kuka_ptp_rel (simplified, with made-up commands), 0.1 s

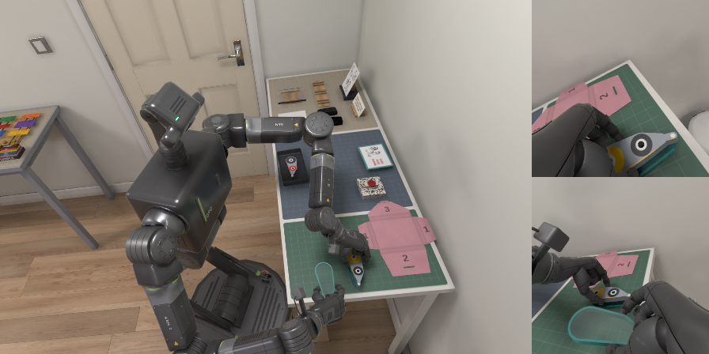R joints 20 31 -15 104 79 -67 20, 444 -106 79, -27 75 -60, 94 34 0, 21, tips 13 24 124, 16 76 126, 6 45 63, -10 43 56, -22 42 51. L joints 88 20 -110 99 41 -73 121, 517 23 34, 10 -20 -97, -93 -37 -2, 22, tips 17 -21 124, 16 -71 125, 7 -45 63, -10 -43 56, -22 -42 51. Torso joints 311. Base. Camera 500 -544 1056, -27 62 -73, 95 29 -11

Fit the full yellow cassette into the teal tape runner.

R: PTP_REL {A1 -0.03, A2 -0.02, A3 -0.01, A4 -0.09, A5 0.01, A6 0.03, A7 -0.09}
R: GRIP(6.2)
L: PTP_REL {A1 -0.60, A2 -0.14, A3 -0.06, A4 -0.34, A5 -0.68, A6 0.15, A7 -0.07}
L: GRIP(6.8)
L: SET_thumb({thumb_x -1.4, thumb_y 0.1, thumb_z 0.0})
